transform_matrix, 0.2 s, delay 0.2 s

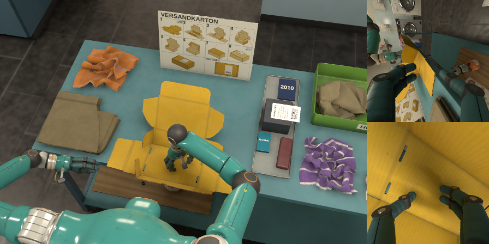R 461 -37 820, 0 0 -100, -54 84 0, 47, tips 0 -32 146, 12 31 147, -12 31 147. L 363 293 842, 22 -88 -42, 3 43 -90, 46, tips 0 32 145, 12 -31 146, -12 -30 146. Base. Camera -241 -281 2287, 52 16 -84, 22 -97 -5
right matrix: -0.843 -0.538 0.000 0.461 -0.538 0.843 0.003 -0.037 -0.002 0.002 -1.000 0.820; gripper: 0.047; thumb: 0.000 -0.032 0.146; index: 0.012 0.031 0.147; middle: -0.012 0.031 0.147
left matrix: -0.976 0.028 0.216 0.363 -0.183 0.432 -0.883 0.293 -0.118 -0.901 -0.417 0.842; gripper: 0.046; thumb: 0.000 0.032 0.145; index: 0.012 -0.031 0.146; middle: -0.012 -0.030 0.146
base: 0.000 0.000 0.000

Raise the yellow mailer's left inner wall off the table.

right matrix: -0.840 -0.542 -0.002 0.457 -0.542 0.840 -0.026 -0.039 0.016 -0.021 -1.000 0.807; gripper: 0.053; index: 0.012 0.032 0.148; middle: -0.012 0.042 0.149
left matrix: -0.969 -0.057 0.240 0.378 -0.247 0.235 -0.940 0.291 -0.003 -0.970 -0.242 0.759; gripper: 0.047; thumb: 0.000 0.033 0.146; index: 0.012 -0.031 0.147; middle: -0.012 -0.031 0.147
